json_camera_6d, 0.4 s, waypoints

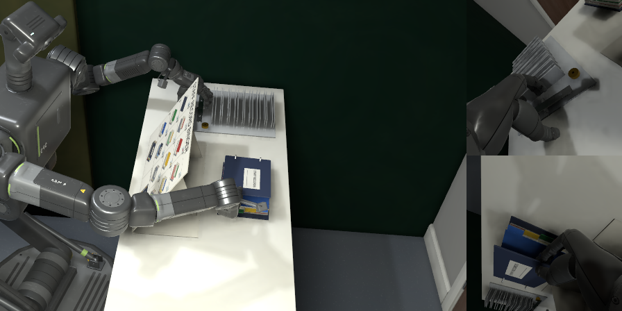R 16 112 1807, 24 -42 88, -22 86 47, 3, tips 15 35 125, 23 51 126, 7 55 126, -10 43 56, -22 42 51. L -139 -182 2157, 1 66 75, -100 -2 3, 75, tips 15 -2 124, 23 -92 125, 6 -92 125, -10 -40 66, -22 -39 59. Base. Camera 1383, 9 -73 -68
{"right": {"position": [0.016, 0.112, 1.807], "rotation": [0.945, 0.306, -0.111, -0.222, 0.855, 0.468], "gripper": 0.003, "thumb": [0.015, 0.035, 0.125], "index": [0.023, 0.051, 0.126], "middle": [0.007, 0.055, 0.126], "ring": [-0.010, 0.043, 0.056], "little": [-0.022, 0.042, 0.051]}, "left": {"position": [-0.139, -0.182, 2.157], "rotation": [-0.040, 0.748, -0.662, -0.999, -0.023, 0.034], "gripper": 0.075, "thumb": [0.015, -0.002, 0.124], "index": [0.023, -0.092, 0.125], "middle": [0.006, -0.092, 0.125], "ring": [-0.010, -0.040, 0.066], "little": [-0.022, -0.039, 0.059]}, "base": [0.000, 0.000, 0.000]}

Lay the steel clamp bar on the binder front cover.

{"right": {"position": [0.011, 0.128, 1.759], "rotation": [0.946, 0.306, -0.111, -0.221, 0.855, 0.469], "gripper": 0.038, "thumb": [0.015, 0.021, 0.124], "index": [0.024, 0.073, 0.125], "middle": [0.007, 0.072, 0.125], "ring": [-0.010, 0.041, 0.063], "little": [-0.021, 0.040, 0.056]}, "left": {"position": [-0.142, -0.175, 2.163], "rotation": [-0.041, 0.749, -0.661, -0.999, -0.029, 0.030], "gripper": 0.075, "thumb": [0.015, -0.002, 0.124], "index": [0.023, -0.092, 0.125], "middle": [0.006, -0.093, 0.125], "ring": [-0.010, -0.040, 0.066], "little": [-0.021, -0.039, 0.059]}, "base": [0.000, 0.000, 0.000]}
